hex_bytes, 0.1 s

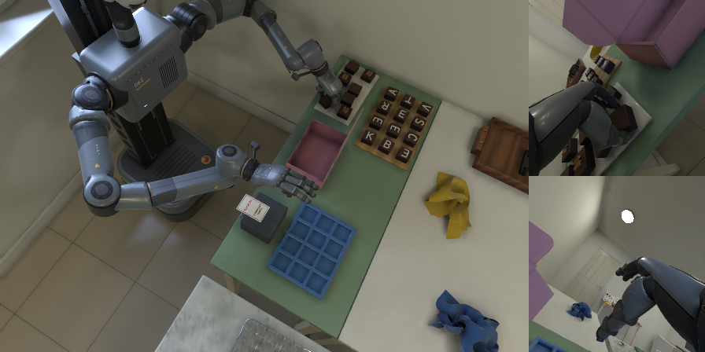R 149 953 396, 76 50 -41, 44 -86 -25, 96, tips 17 -13 122, 29 106 123, 6 107 125, -18 107 121. L 308 1167 873, 16 98 12, -75 4 66, 25, tips 16 -17 123, 26 -73 125, 6 -44 70, -13 -41 62. Base. Camera 1197, 5 91 42, 100 -5 0

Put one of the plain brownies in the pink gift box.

800800800800800800000800800800800800800800800800800800800800800800800800800E698008008008008008008008008007FF7F37F0800800800
